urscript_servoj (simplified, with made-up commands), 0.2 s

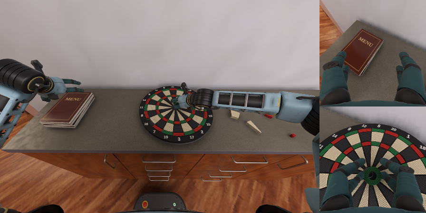R joints 97 46 -113 107 -130 37 -33, 588 -102 76, 63 34 -70, 47 -88 0, 30, tips 19 -23 131, 19 23 131, -19 27 132, -19 -27 132. L joints 24 63 0 122 -140 98 -41, 510 436 217, 61 35 -71, 50 -87 0, 112, tips 19 66 131, 19 -66 131, -19 -66 131, -19 66 131. Torso joints 743. Base. Head 0 47. Camera 134 2 523, 68 0 -73, 0 -100 0
right: servoj([1.6966, 0.8035, -1.9716, 1.8742, -2.2602, 0.6484, -0.5820])
right: rq_move(186)
right: set_thumb([0.019, -0.023, 0.131])
right: set_index([0.019, 0.023, 0.131])
right: set_middle([-0.019, 0.027, 0.132])
right: set_ring([-0.019, -0.027, 0.132])
left: servoj([0.4144, 1.0912, -0.0030, 2.1308, -2.4515, 1.7177, -0.7097])
left: rq_move(0)
left: set_thumb([0.019, 0.066, 0.131])
left: set_index([0.019, -0.066, 0.131])
left: set_middle([-0.019, -0.066, 0.131])
left: set_ring([-0.019, 0.066, 0.131])
set_torso([0.743])
set_base([0.000, 0.000, 0.0000])
set_head([0.0004, 0.8211])

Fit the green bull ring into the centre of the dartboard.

right: servoj([1.6840, 0.7780, -1.9692, 1.8584, -2.2695, 0.6289, -0.5874])
right: set_thumb([0.019, -0.024, 0.131])
right: set_middle([-0.019, 0.009, 0.127])
right: set_ring([-0.019, -0.009, 0.127])
left: servoj([0.4175, 1.0917, -0.0030, 2.1301, -2.4493, 1.7193, -0.7109])
set_base([0.000, 0.000, 0.0001])
